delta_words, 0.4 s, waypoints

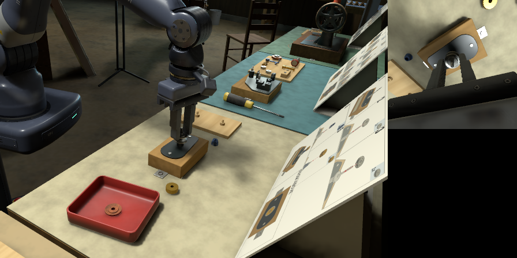R 5 349 614, 1 100 0, -68 0 -73, 27. Camera 424, 5 49 87, 100 -9 0

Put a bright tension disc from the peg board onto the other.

R down 9 close 27
